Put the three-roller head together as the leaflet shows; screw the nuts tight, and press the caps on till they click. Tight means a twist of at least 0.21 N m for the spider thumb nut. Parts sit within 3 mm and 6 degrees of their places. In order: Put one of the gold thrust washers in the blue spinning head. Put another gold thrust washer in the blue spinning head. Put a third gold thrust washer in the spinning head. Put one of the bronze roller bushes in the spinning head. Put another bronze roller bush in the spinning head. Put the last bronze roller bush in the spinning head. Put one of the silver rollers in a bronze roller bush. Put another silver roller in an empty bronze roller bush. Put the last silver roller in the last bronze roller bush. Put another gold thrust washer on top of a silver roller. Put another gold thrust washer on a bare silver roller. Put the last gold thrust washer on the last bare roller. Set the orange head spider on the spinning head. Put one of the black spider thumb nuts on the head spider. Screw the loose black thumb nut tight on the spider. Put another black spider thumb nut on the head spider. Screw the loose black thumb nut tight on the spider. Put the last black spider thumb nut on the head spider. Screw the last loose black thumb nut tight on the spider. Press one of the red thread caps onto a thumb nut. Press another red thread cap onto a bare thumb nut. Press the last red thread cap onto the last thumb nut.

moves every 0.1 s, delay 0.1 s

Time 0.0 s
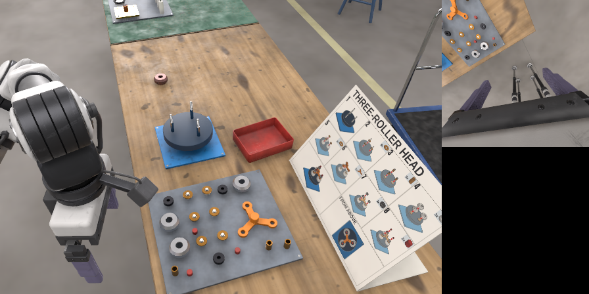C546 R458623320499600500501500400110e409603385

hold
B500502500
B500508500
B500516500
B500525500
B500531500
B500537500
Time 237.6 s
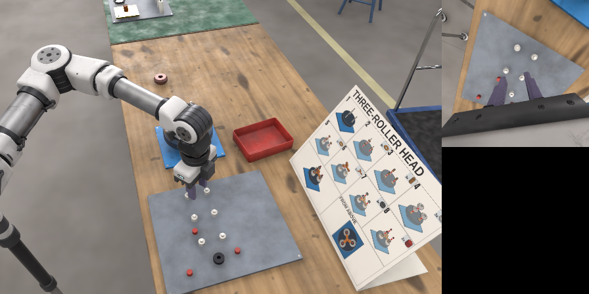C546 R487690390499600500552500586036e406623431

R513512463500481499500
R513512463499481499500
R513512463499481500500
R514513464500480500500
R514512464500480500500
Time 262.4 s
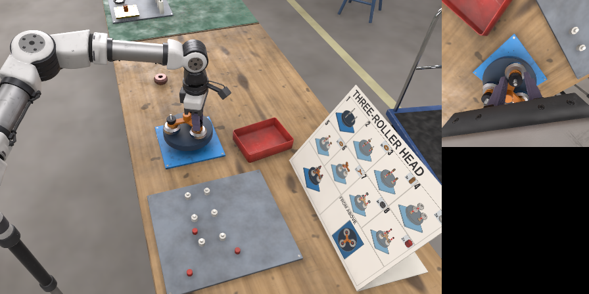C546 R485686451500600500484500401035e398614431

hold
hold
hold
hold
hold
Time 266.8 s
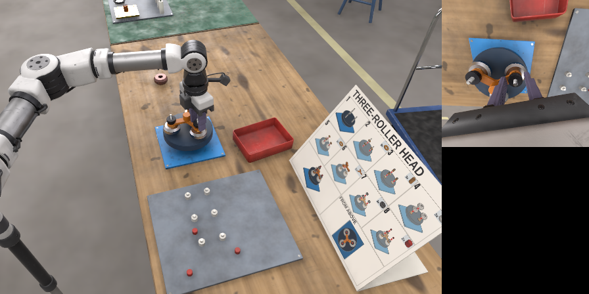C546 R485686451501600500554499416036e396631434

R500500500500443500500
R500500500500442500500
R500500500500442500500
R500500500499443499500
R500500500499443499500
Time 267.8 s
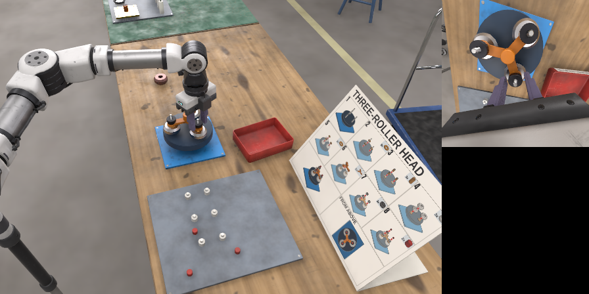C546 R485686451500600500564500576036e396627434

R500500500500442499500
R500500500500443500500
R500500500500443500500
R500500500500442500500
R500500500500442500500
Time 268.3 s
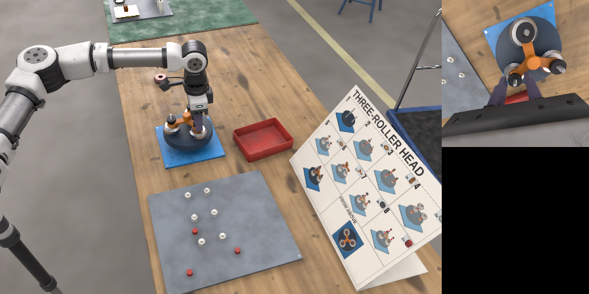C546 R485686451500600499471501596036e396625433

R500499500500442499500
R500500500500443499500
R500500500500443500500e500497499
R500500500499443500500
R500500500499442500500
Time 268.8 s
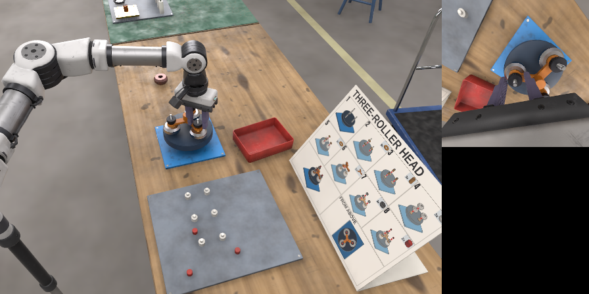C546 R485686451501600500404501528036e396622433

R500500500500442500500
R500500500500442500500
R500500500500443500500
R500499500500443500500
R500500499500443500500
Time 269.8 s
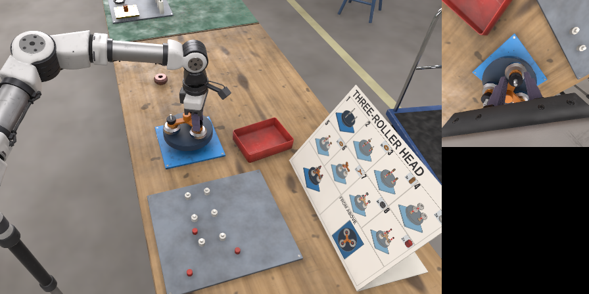C546 R485686451500600499485499401036e398615431

hold
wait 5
R500500500500500500493
hold
hold
R500501500501523500500
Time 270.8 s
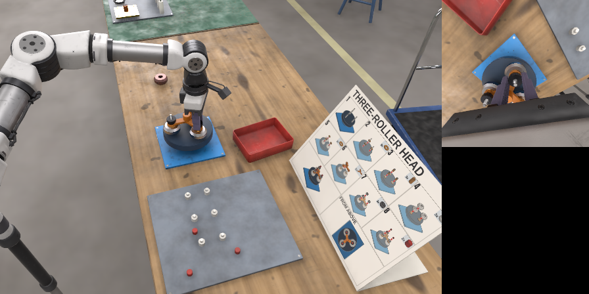C546 R485686451500600499485499401026e398615431

R500501500501546500500
R500501500500560500500
R500501501500561500500
R500501501500560500500
R500501501500560500500
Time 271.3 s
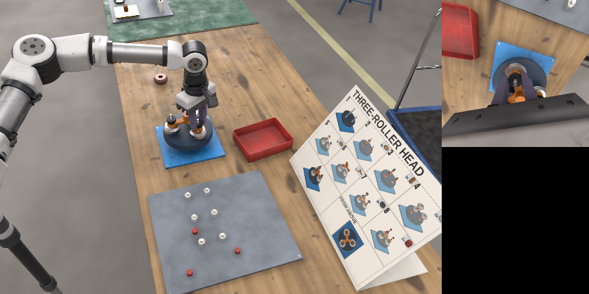C546 R485686451500600500424500435026e397618432

R500501501501560500504
R500501501501560500500
R500501501501560500500
R500501501500558500500
R500501501500545500500
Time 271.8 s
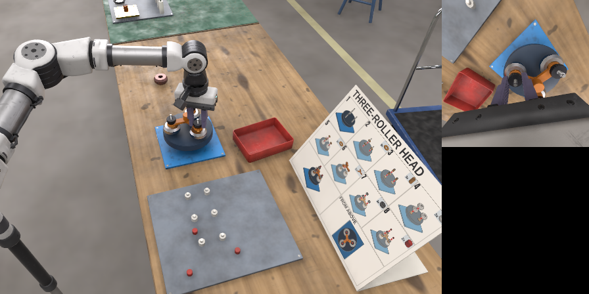C546 R485686451500600500405500532026e396621433

R500501501500531500500
R500501501500522500500
R500501501500520500500
R500501501500520500500
R500501501500520500500
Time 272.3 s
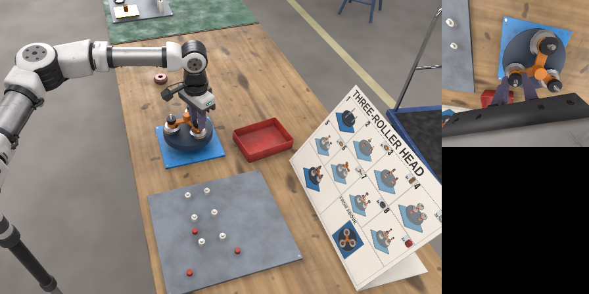C546 R485686451500600499438501578026e396623433

R500501501500520500500
R500501501501520500500e499505501
R500501501501519500500
R500501501500519500500
R500501501500520500500
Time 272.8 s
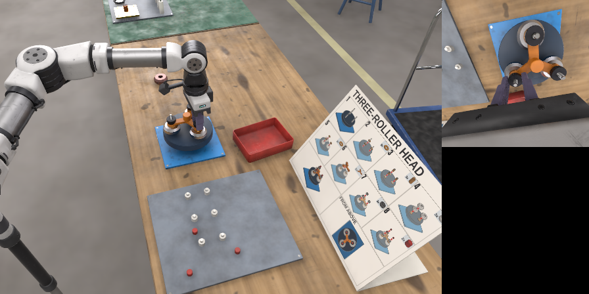C546 R485686451501600500468500595026e396625434

R500501500500523500500
R500501500500535500500
R500501500501547500500
R500501501501543500500
R500501501500530500500
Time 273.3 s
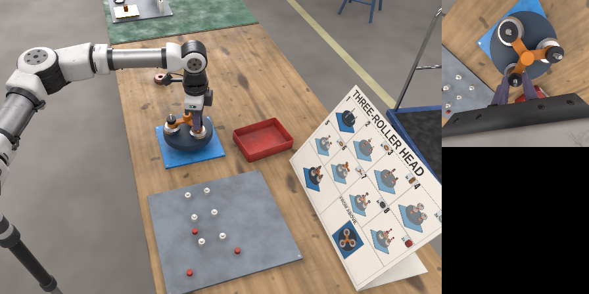C546 R485686451501600500521500598026e396627434

R500501500500522500500
R500501500500520500500
R500501500500520500500
R500501500500522500500
R500501500501535500500
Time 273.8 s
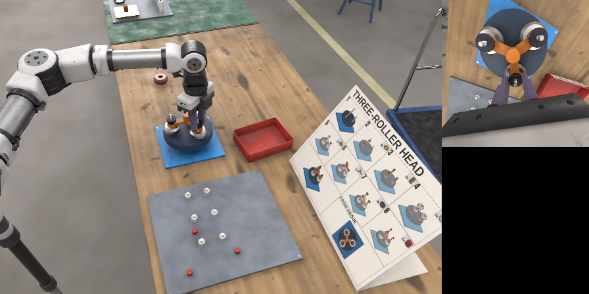C546 R485686451501600499560500580026e396628434

R500501500501549500500
R500501500501558500500
R500501500500560501500
R500501500500561501500
R500501500500561500500
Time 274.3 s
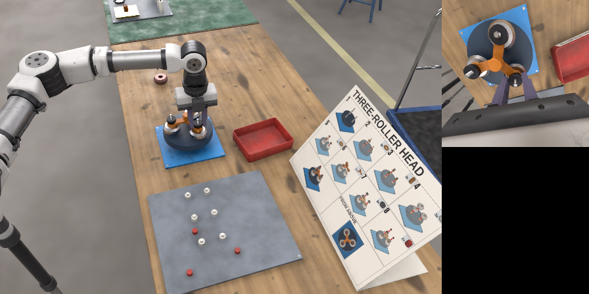C546 R485686451501600500599499511026e396629434

R500501500501561500500
R500501500501558500500
R500501500500545500500
R500501500500529500515
R500501500500514500509
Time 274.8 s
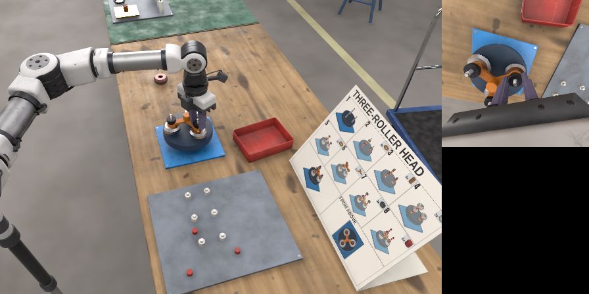C546 R485686451501600500565499424026e396631434

hold
R500501500500501500500
hold
hold
R500499500500478500500
R500499500500456500500
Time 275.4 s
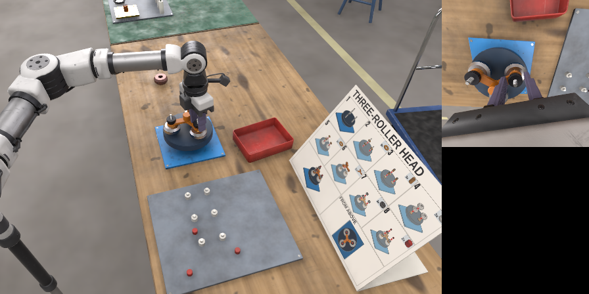C546 R485687451501600500555499416035e396631434

R500500500500443500500
R500500500500443500500e501500500
R500500500499442500500
R500500500499442500500
R500500501500442500500
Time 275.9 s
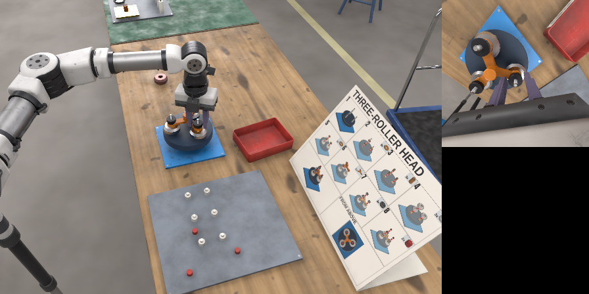C546 R485687451500600500599500488035e396630434

R500500500500443500500
R500500500500443499500
R500500500500443499500
R500500500500442500500
R500500500499442500500
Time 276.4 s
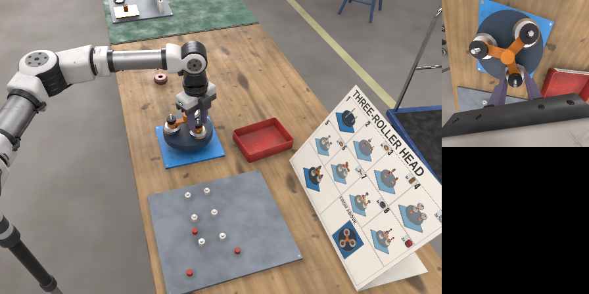C546 R485687451501600500564500577035e396628434

R500500500499443500500
R500500500500443499500
R500500500500443500500
R500500500500442500500
R500500500500442500500
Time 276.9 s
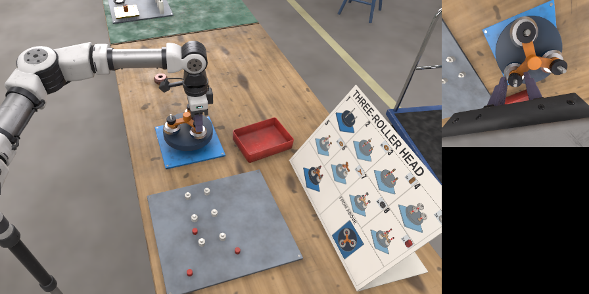C546 R485687451500600500471500596035e396626434

R500500500500443500500
R500499500500443500500
R500499500500443499500
R500500499500442499500
R500500500500442500500
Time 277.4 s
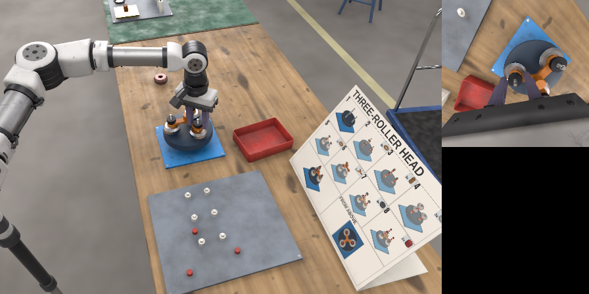C546 R485687451500600500404500528035e396622433

R500500500499443500500
R500500500499443500500
R500500500500443500500
R501500500500442500500
R500500500500442500500
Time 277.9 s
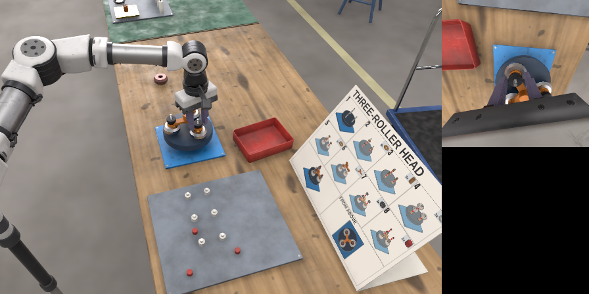C546 R485687451500600500424500435035e397618432

R500499500500446499500e501495499
R500500500500465500500
R500500500500485500500
hold
R500500500500500500480
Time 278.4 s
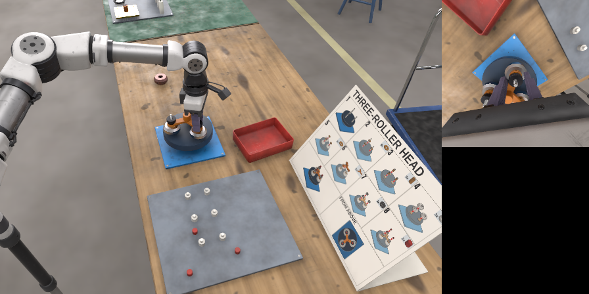C546 R485687451500600500485500401035e397616431

hold
hold
hold
hold
hold
hold
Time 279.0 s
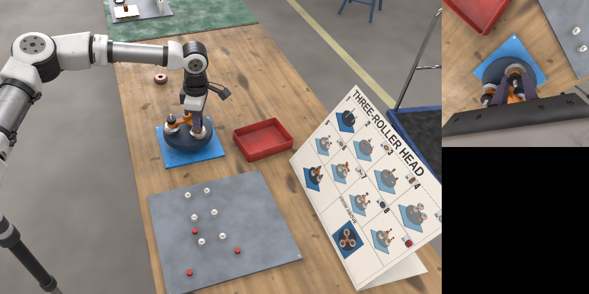C546 R485687451500600500485500401027e397616431

hold
R500500500500523500500
R500500500500546500500
R500500500500559500500
R500500501500560500500
R500500501500560500500
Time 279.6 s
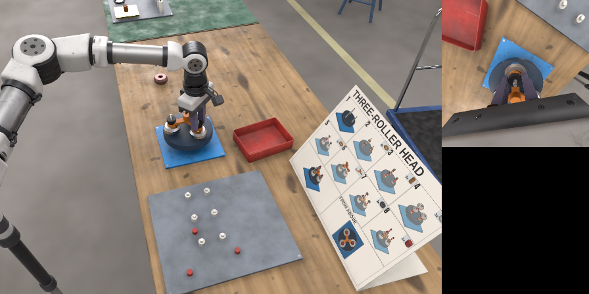C546 R485687451500600500440500420027e397618432

R500500501500560500500
R500500501500560500500
R500500501501560500500
R500500501501560500500
R500500501501560500500
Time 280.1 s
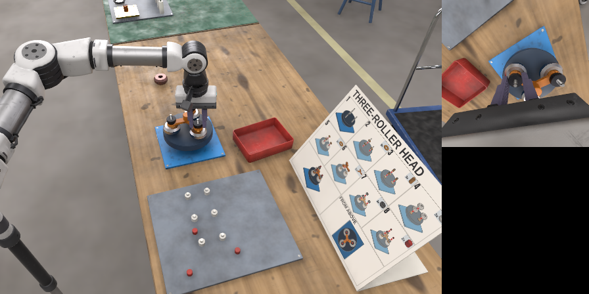C546 R485687451500600499401501511027e396622433

R500500501500560500500
R500500501501560500500
R500500501501560500500
R500500501501561500500
R500500501500560500500
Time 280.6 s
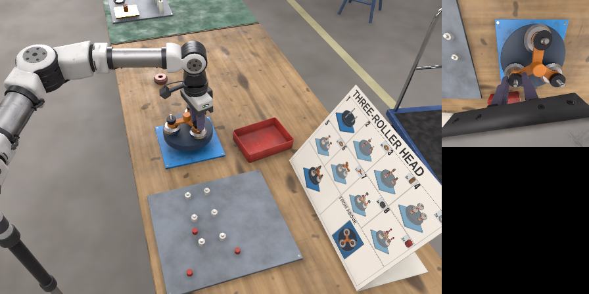C546 R485687451501600500459501591027e396625434

R501500501500560500500
R501500500501560500500
R501500500501559500500
R500500500501553500500
R500500500500545500500
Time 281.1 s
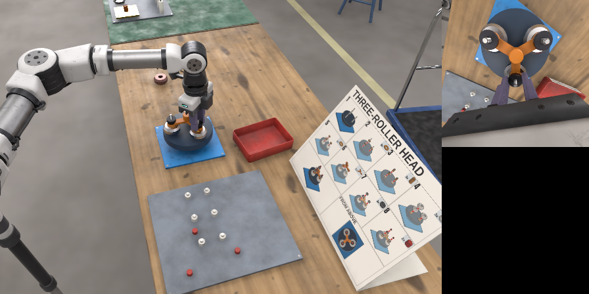C546 R485687451501600500557500582027e396627434

R500500500500537500500
R500500500500531500500
R500500500501526500500
R500500500501522500500e502505501
R500500500500518500500
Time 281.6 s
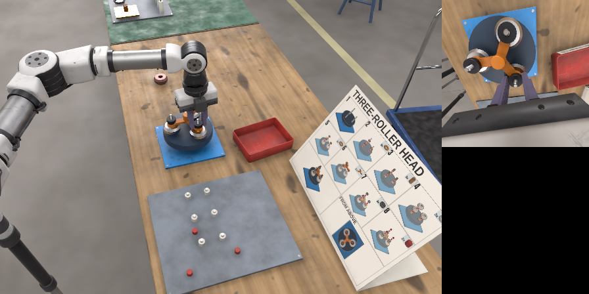C546 R485687451501600500594499533027e396629434

R500501500500514500500
R500501500500508500500
hold
hold
R500501500500508500500
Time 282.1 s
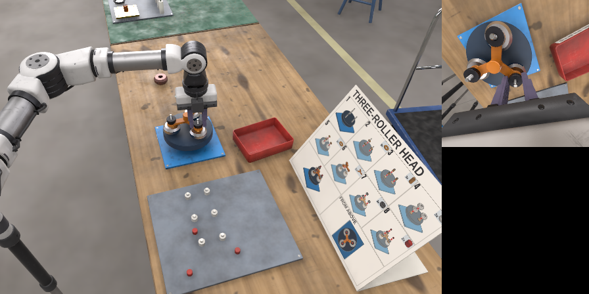C546 R485687451501600500599499514026e396630434

R500501500500514500500
R500501500500516500500
R500501500500514500500
R500501500500509500500
hold
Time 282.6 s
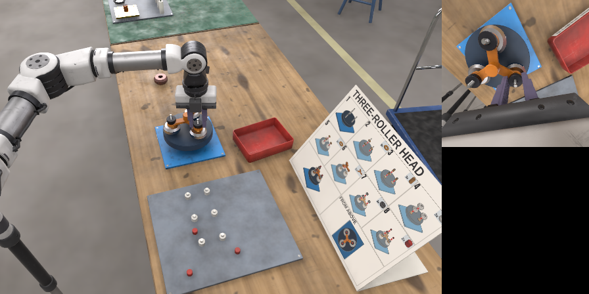C546 R485687451501600500600499496027e396630434

hold
R500500500500508500500
R500500500500514500500
R500500500500516500500
R500500500500514500500
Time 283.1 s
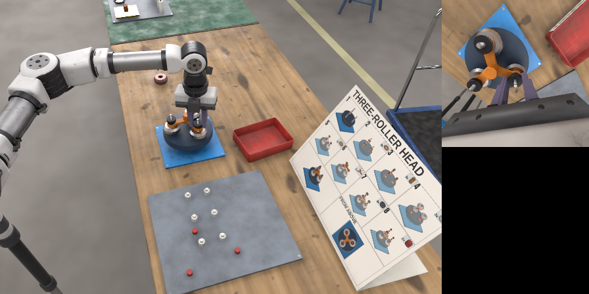C546 R485687451501600500599499484027e396630434

hold
hold
R500500500500501500500
hold
hold
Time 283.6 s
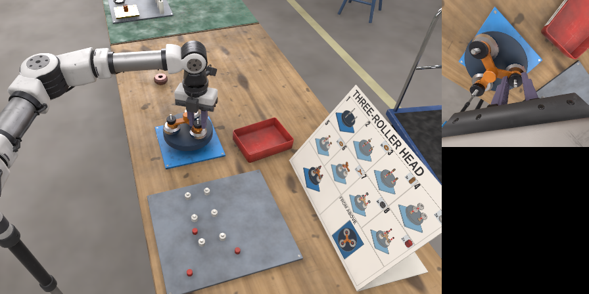C546 R485687451501600499596499472027e396631434

R500500500500500500515
R500500500500500500510
hold
hold
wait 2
R500496500
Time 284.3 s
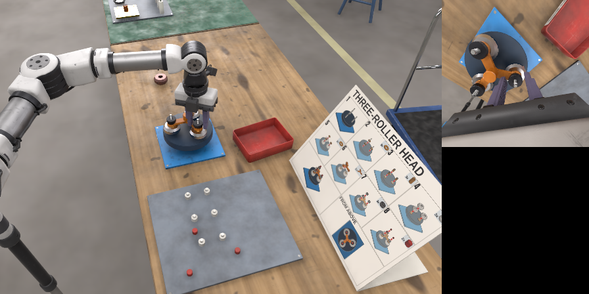C546 R485687451501600499596499472037e396631434

R500487499
R500475495
R500465487
R500468473500501500486
R500481458
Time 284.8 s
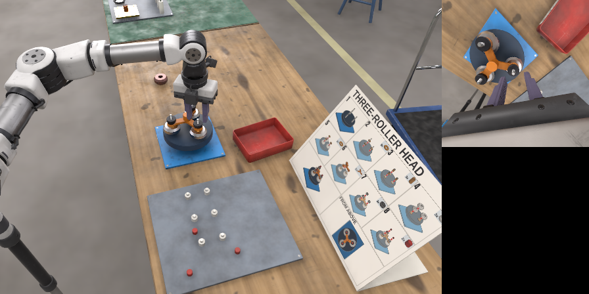C546 R485676448501600500596499472037e396626434

R501499448
R501511446500501501500
R501519447
R500522448499502500500
R501524448499502500500
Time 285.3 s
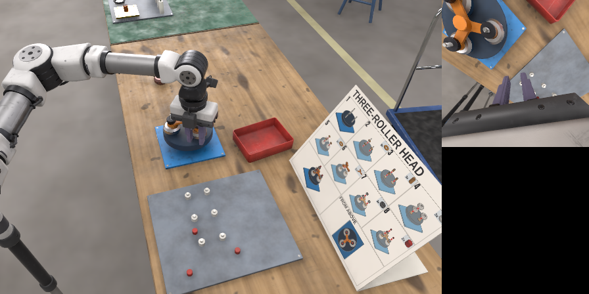C546 R485679423500600500595500470023e395624434

R500525449
R501525449500502500500
R500524449500502500500
R500524449
R500525449499501500500
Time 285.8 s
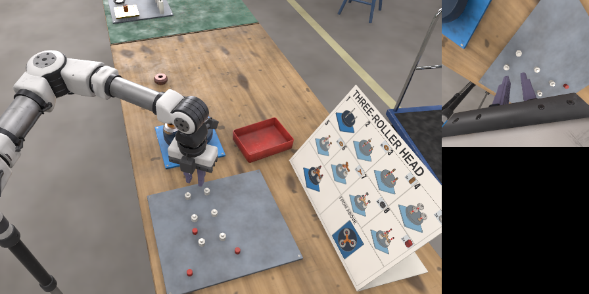C546 R484691397500600500594500467023e401628433

R501523453
R501520459500501500500
R501515468
R500510477
R500506488
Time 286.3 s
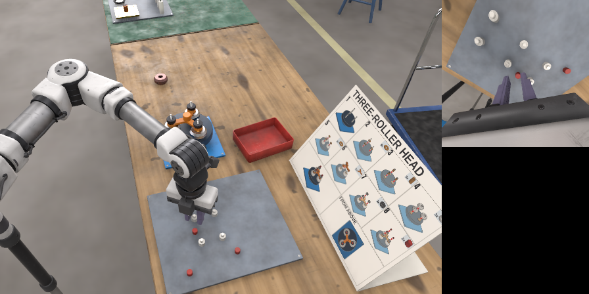C546 R485701377500600500594500466023e412632430

R500503495
hold
hold
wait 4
R500509501
R500518501
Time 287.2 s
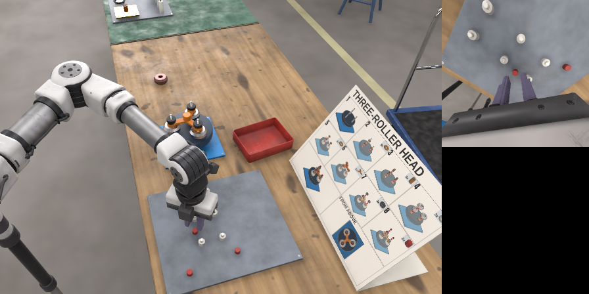C546 R485702375500600500594500466023e414633430

R500522500e500515501
R500518500
R500511500
hold
hold
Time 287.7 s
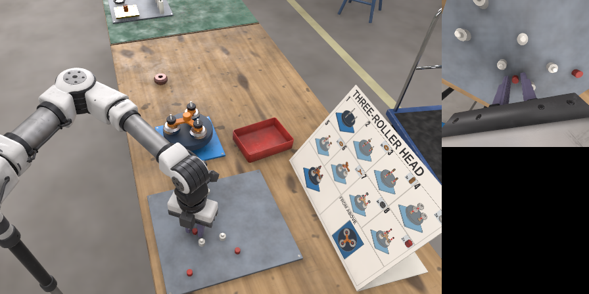C546 R485710375500600500594500466023e415638430

R500500500499500500477
hold
hold
hold
hold
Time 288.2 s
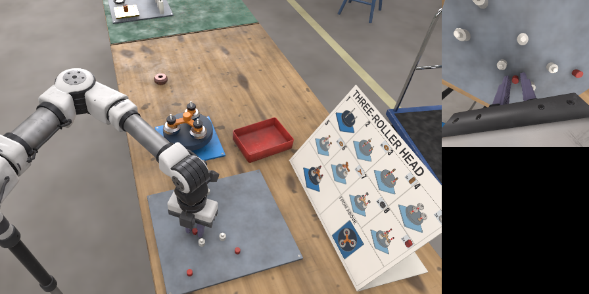C546 R485710375500600499594500466015e414638430

hold
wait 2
R500493500
R500485501
R500473503
R499465507
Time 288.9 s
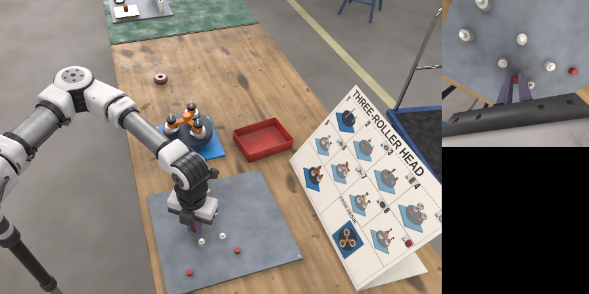C546 R485706375500600499594500466013e414637430

R498461519
R497463534
R497470546
R497477551
R497481553
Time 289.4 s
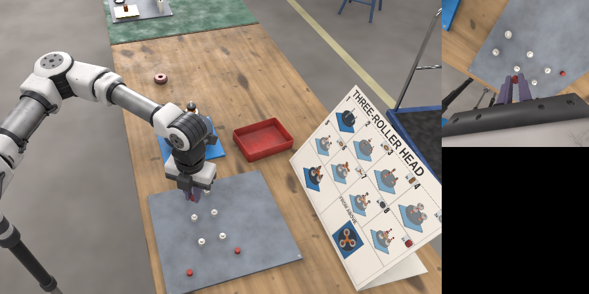C546 R484689389500600499594500466013e406628432

R496481553
R496481553
R496481553
R496482554
R496483554
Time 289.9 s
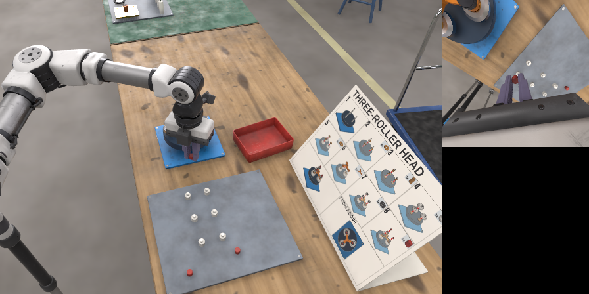C546 R482679416500600499594500466013e394625434

R496485554
R497488554
R496491555
R496494556
R496497557
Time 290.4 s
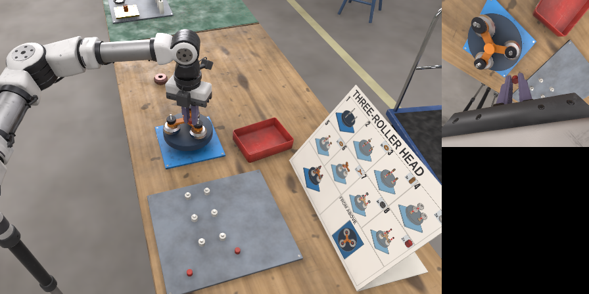C546 R481673443500600499594499466013e391624434

R496499555
R497500549
R498500541
R499500530
R499501519
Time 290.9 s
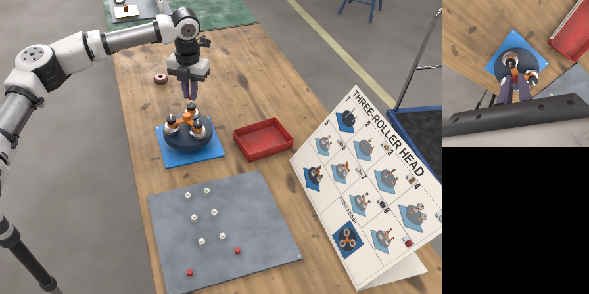C546 R479672468500600499594499466013e396624433

R499501509
hold
hold
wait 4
R501508500
R501515500
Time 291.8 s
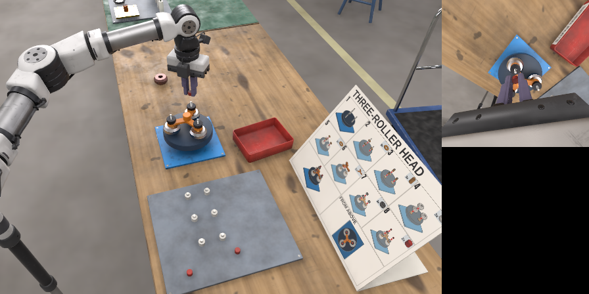C546 R479673471500600499594500466013e397625433

R500518500
R500514500
R500510500
R500508500
R500508500
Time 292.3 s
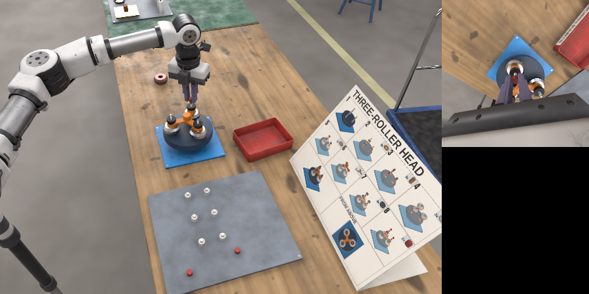C546 R479679471500600499594500466013e397628434

R500507500
R500507500
R500506500
R500506500
hold
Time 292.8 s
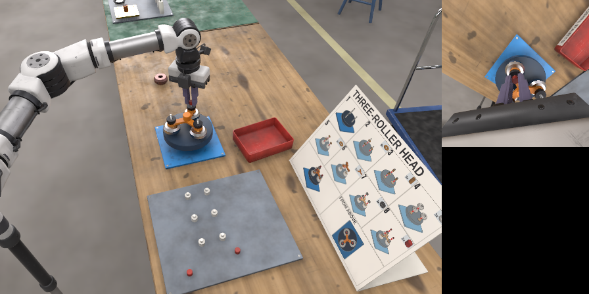C546 R479682471501600500594499466013e397629434

hold
R500502500
R500500500500500500514
R500500500500500500510
hold
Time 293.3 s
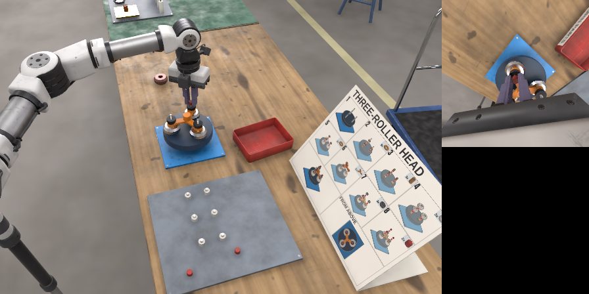C546 R479682471500600500594499466013e397629434

hold
R500498500
R500491500
R501483497
R505478484500501500500
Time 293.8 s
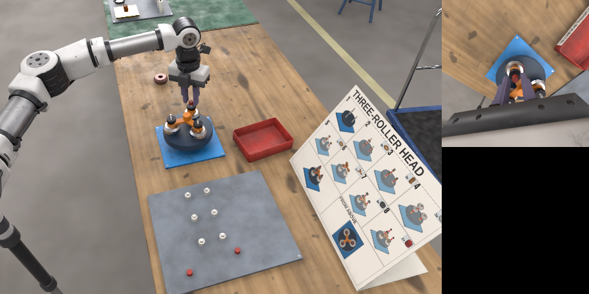C546 R479680471500600500594499466023e397629434

R510478468500502500500
R514484456500502500500
R515493450500502500500
R516501447500503500500
R517504446500505500500
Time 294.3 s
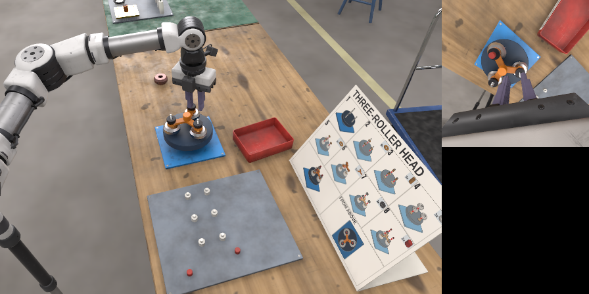C546 R484673452500600500593500463023e396624433

R517506446499506501500
R517508447499506500500
R516512448499506500500
R516515448500507500500
R516517449500508500500
